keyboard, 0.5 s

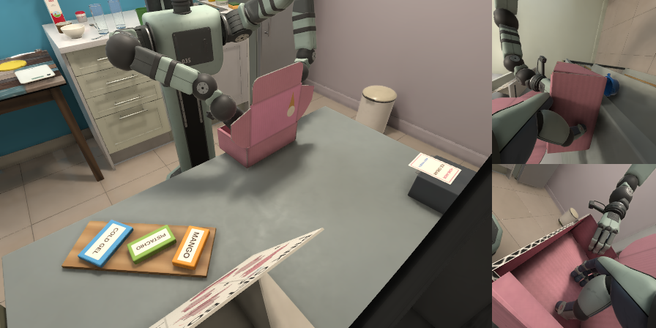R 6 545 725, 5 100 -5, 78 -1 62, 47, tips 11 12 104, 16 71 105, 3 70 105, -10 71 103. L 115 528 815, 14 82 -55, 81 22 55, 6, tips 14 -32 103, 18 -50 103, 4 -50 105, -11 -51 102. Base. Camera 1379, -2 65 76, 100 3 0

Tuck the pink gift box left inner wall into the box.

R> d6 r10 s2 k1 l1 z2 L> d1 r22 s5 q1 j2 x6
